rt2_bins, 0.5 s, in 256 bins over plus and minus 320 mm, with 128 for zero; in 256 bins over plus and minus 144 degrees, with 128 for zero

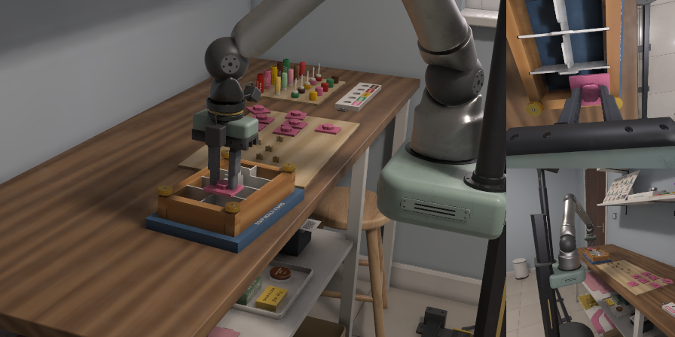R 371 399 107, 0 0 -100, -100 8 0, 27. Base. Camera -174 1616 639, 35 -87 -36, -92 -39 4

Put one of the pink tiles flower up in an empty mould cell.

0 128 128 121 128 128 128 254 128 128 128
